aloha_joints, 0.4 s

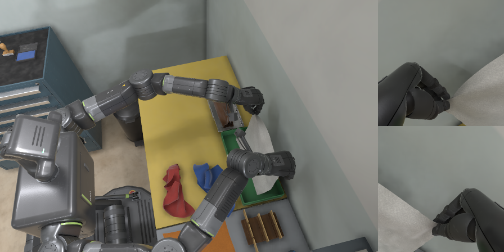R joints 109 19 -89 58 -120 61 -132, 752 -119 246, 27 0 -96, 96 -2 27, 0, tips 15 40 126, 21 53 126, 3 49 127, -12 47 122, -28 49 109. L joints 102 18 -75 58 50 -64 42, 758 120 238, 28 0 -96, -96 1 -28, 0, tips 15 -40 125, 22 -52 126, 4 -51 125, -12 -47 121, -27 -48 110. Torso joints 211. Base. Camera 431 -357 1037, 7 51 -86, 97 -23 -6
[1.773, 0.313, -1.308, 1.005, 0.880, -1.119, 0.734, 0.00, 0.015, -0.040, 0.125, 0.022, -0.052, 0.126, 0.004, -0.051, 0.125, -0.012, -0.047, 0.121, -0.027, -0.048, 0.110, 1.904, 0.325, -1.549, 1.018, -2.097, 1.068, -2.301, 0.00, 0.015, 0.040, 0.126, 0.021, 0.053, 0.126, 0.003, 0.049, 0.127, -0.012, 0.047, 0.122, -0.028, 0.049, 0.109, 0.211, 0.000, 0.000, 0.000]

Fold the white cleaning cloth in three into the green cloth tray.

[1.773, 0.313, -1.308, 1.005, 0.880, -1.119, 0.734, 0.00, 0.017, -0.058, 0.119, 0.021, -0.042, 0.122, 0.005, -0.047, 0.123, -0.012, -0.047, 0.121, -0.027, -0.048, 0.110, 1.904, 0.325, -1.549, 1.018, -2.097, 1.068, -2.301, 0.00, 0.016, 0.063, 0.119, 0.020, 0.042, 0.122, 0.004, 0.042, 0.124, -0.012, 0.048, 0.121, -0.028, 0.049, 0.109, 0.211, 0.000, 0.000, 0.000]
